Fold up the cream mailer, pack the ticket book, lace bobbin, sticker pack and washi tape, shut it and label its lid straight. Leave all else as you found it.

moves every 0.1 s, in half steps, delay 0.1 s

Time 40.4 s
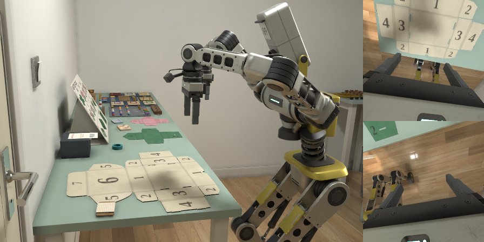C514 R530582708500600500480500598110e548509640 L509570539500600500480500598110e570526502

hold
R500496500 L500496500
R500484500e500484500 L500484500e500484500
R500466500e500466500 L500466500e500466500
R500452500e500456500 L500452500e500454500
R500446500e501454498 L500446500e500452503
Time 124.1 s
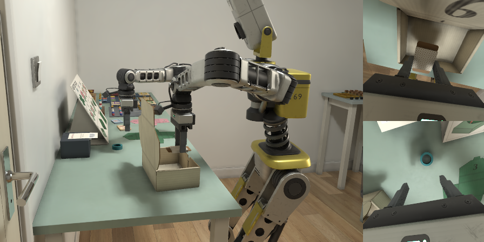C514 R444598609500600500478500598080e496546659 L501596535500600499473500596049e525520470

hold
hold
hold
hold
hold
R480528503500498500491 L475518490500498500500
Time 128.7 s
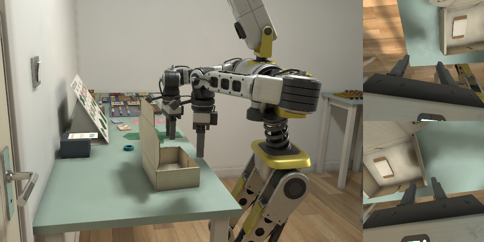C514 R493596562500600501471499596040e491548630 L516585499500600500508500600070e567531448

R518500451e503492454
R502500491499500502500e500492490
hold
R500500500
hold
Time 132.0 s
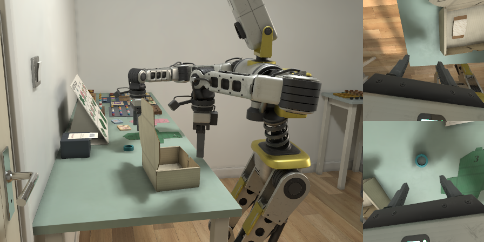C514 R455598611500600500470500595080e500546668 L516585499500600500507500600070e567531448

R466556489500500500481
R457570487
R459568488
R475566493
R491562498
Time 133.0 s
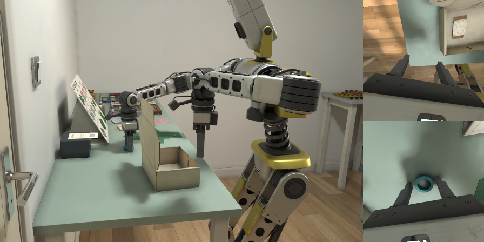C514 R445622609500600500470500595061e498557658 L516585499500600500507500600070e567531448

R500500500500500500479
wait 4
R500500500500500500496
hold
hold
R500450500e497470510
R500404500
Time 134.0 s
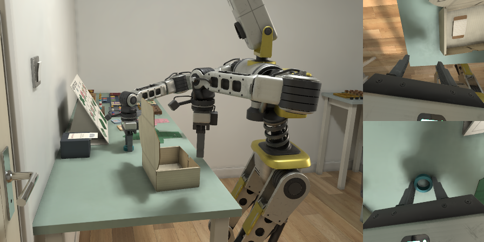C514 R445622609500600500470500595043e498557658 L516585499500600500507500600070e567531448

R500384500
R512398501
R550430503
R595462505e526486558
R625482498e532494563
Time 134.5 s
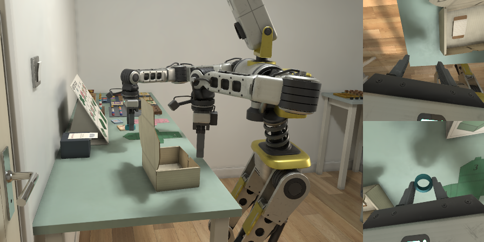C514 R450598609499600500470500595043e498546663 L516585499500600500507500600070e567531448

R631490487e526496545
R600498468e509504515
R565500449
R545502431
R542502419
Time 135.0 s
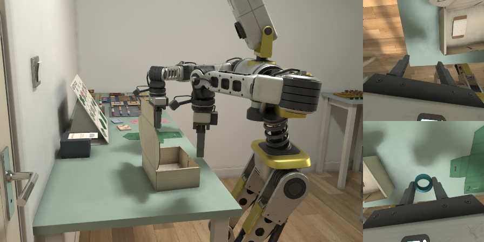C514 R478595601499600500470499595043e500546668 L516585499500600500507500600070e567531448

R543502405
R545500393
R545500383e469502396
R546500374e476500380
R548500363e485498365
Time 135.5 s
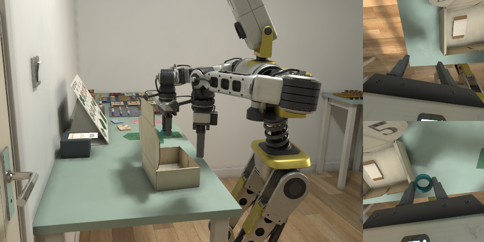C514 R489595574500600501470499595043e492547642 L516585499500600500507500600070e567531448

R547500364e497496369
R531500410
hold
R498500499
hold
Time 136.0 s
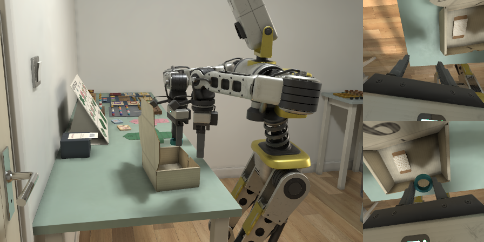C514 R497595552500600501470499595043e492547623 L516585499500600500508500600070e567531448

R500500500
hold
hold
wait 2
R467514490
R439534481
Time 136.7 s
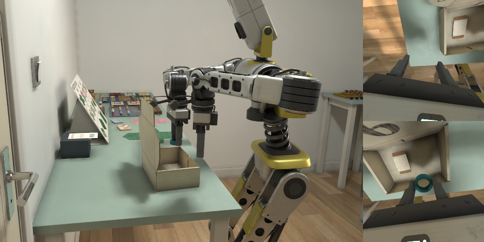C514 R496595552500600500470500595043e492547623 L516585499500600500507500600070e567531448

R451574485
R479604494
R497598500
R500572500
R501544498
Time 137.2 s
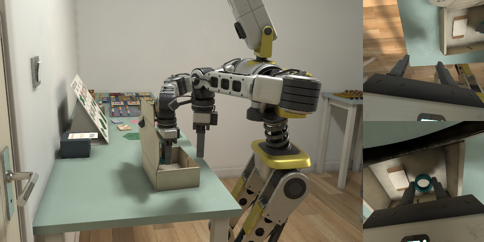C514 R488616549500600500470500595043e494558621 L516585499500600500507500600070e567531448

R501528498
R500512500
R500504500500500500512
hold
R500490500
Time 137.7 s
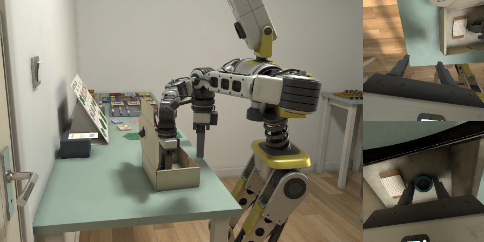C514 R488621549500600500470500595055e495560620 L516585499500600500507500600070e567531448

R500442500e490466503
R500394500e485442506
R499392502e488446506
R501422506500500500503e492460507
R502446517501502498500
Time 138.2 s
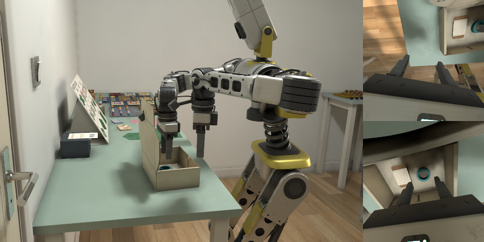C514 R488602549499600500470500595055e492549621 L516585499500600500507500600070e567531448

R504458531501502498503
R506466548
R510470563
R512472580500502500500
R512474595500502500504
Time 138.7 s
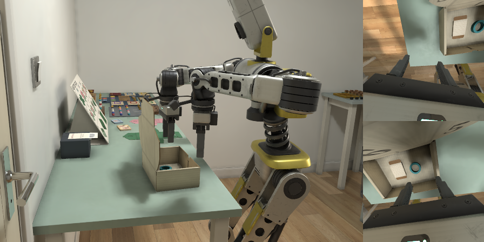C514 R490592561500600500471500596060e491545635 L516585499500600500508500600070e567531448

R515478612
R518480625
R521484640501502498500e542490636
R521486653501502498504
R523488664
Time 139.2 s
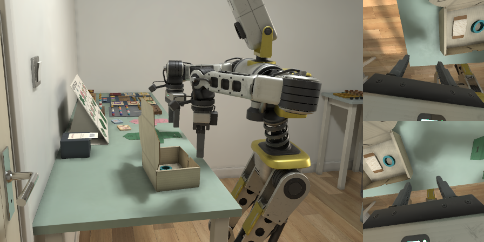C514 R494587589499600500472500596064e496544661 L516585499500600500507500600070e567531448

R525492671
R525496674
R527498672501502498500
R520498634
R510500569501500498503
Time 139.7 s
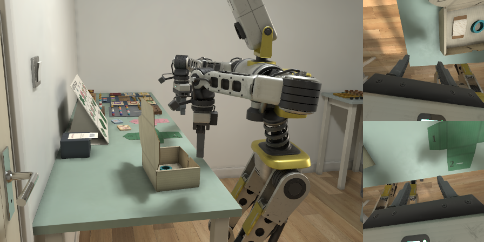C514 R500585634500600499473500596068e531541698 L516585499500600500508500600070e567531448

hold
hold
hold
hold
hold
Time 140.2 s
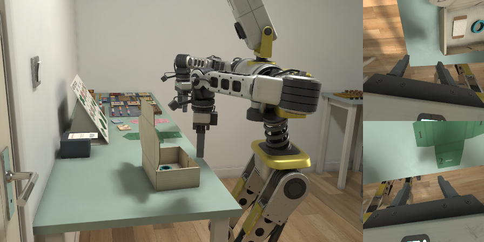C514 R502585642500600500473500596071e540540703 L516585499500600500507500600070e567531448

B499500499
B494500494
B484500484
B473501471
L503498502 B462501459
R503498502 B452502448
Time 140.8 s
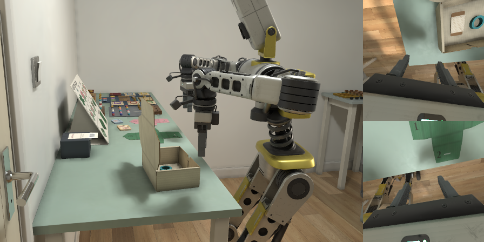C514 R513585647500600500479500598071e560540706 L519585504500600500513500599070e567531450

B444503440
B439504433
L500500500 B435504429
B433505427
B432505427
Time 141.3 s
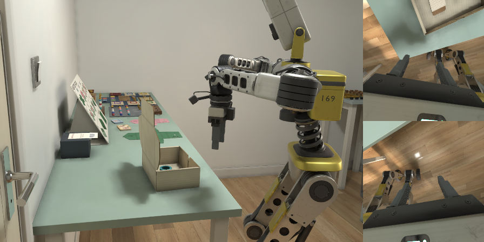C514 R557585661500600500500500600071e610540708 L532585519500600500534500594070e568531456

R501500498502502501500 B434504428
B439504433
R500500500500500500500 B445503439
B452503448
L498500499 B461502457
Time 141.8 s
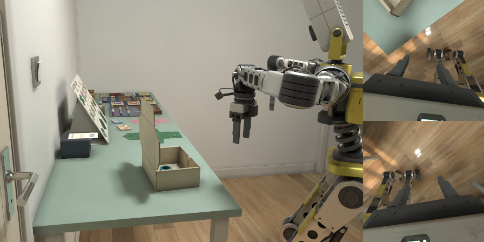C514 R613585663500600500525500597071e676540696 L553585533500600500557500582070e571531463

R497500500 L498500499 B471501468
B483500480
hold
R494502501 L498502499 B503500498
B509500496
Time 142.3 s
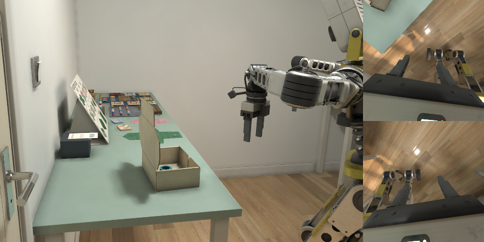C514 R635585660499600500535500594071e701540687 L562585536500600500565500576070e573531465

B514500492
B519500488
B524499485
R500500500 B530499482
B535499479
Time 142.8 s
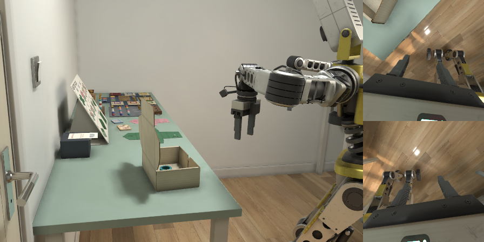C514 R631585665500600500538500592071e698540690 L554585544500600500567500574070e563531472

L499500502 B540499476
L499500502 B544499473
B549499471
B553499468
B557498466
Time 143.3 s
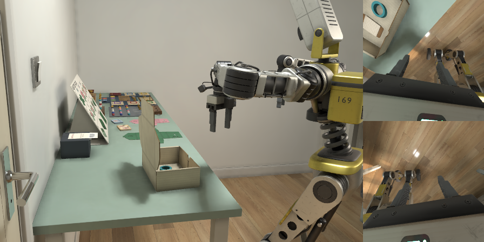C514 R621585682500600500548500588071e690540700 L532585569500600500574500567070e530531500

B561498464
R502502501 B564498462
B567498460
B569497459
B572497457
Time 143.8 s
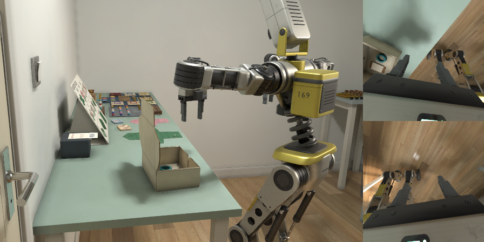C514 R611585705500600500559500580071e681540714 L506585606500600500583500556070e495531539

B573497456
R500500500 B575497455
B575497455
B576497455
B576497455
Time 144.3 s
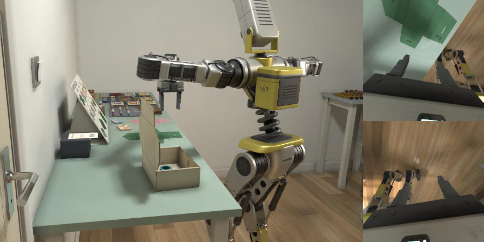C514 R603585735500600500572500570071e673540732 L484585654500600500591500541070e461531590

B576497455
B575497455
B574497456
B573497457
B571497458
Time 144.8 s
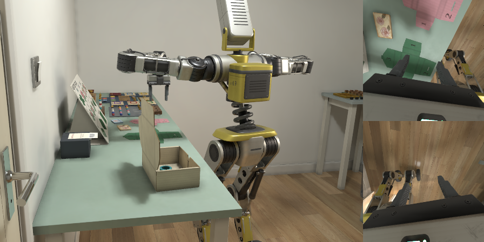C514 R600585762500600500581500558071e670540747 L470585700500600500596500527070e440531634

B568497459
B565497461
B562498463
B559498465
B556499467
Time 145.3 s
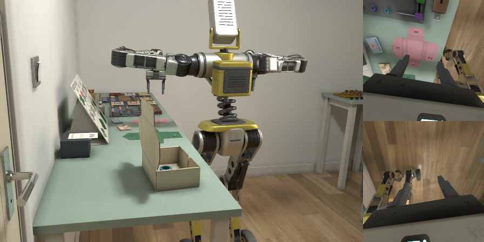C514 R601585792500600500590500544071e668540768 L463585752500600500599500511070e422531697

B552499469
B547499471
B542499474
B537499478
B533499481
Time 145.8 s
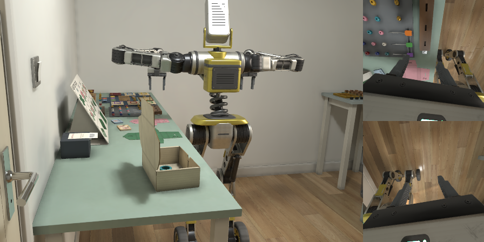C514 R605585812500600500594500534071e668540779 L463585786500600500600500501070e416531734

B528499484
R499500502 B522500486
B517500490
B511500493
B506500497
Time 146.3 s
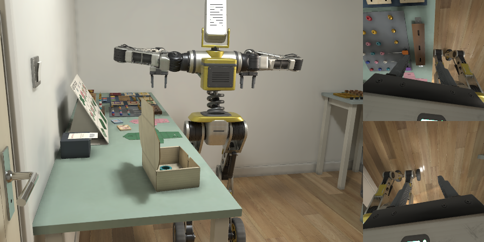C514 R607585821500600500596500530071e669540785 L464585803500600500600500496070e415531751

hold
hold
hold
hold
L492500497
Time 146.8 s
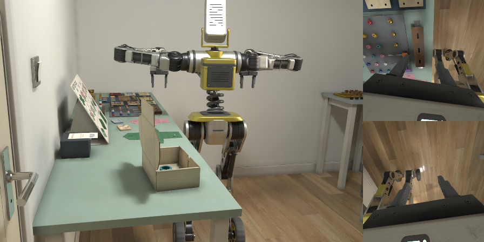C514 R607585822500600500596500529071e669540785 L465585804500600500600500495070e415531751

L456504481500498500500
L417506464500494500503
L394506454500492500500
L387504453500494500500
L384502451499494502500e524562410
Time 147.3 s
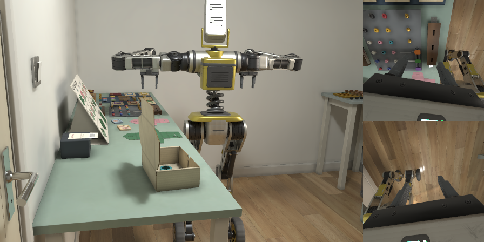C514 R607585822500600500596500529071e669540785 L444586795501600500600499500073e416544730

L381502448499494502500e527548422
L381502448499494502500e525516431
L381502448499494502500e522486439
L379500450499494502503e517470452
L379500450499494502500
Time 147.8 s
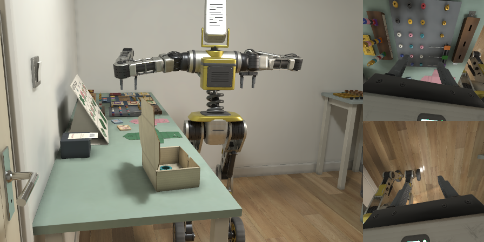C514 R607585822500600500596500529071e669540785 L413587782501600500600499505076e422547712

L383500452500492503500
L387500453500492503500
L390500456499494502500e499496502
L396500458500494500500e494496511
L402502463500494503503e492500517
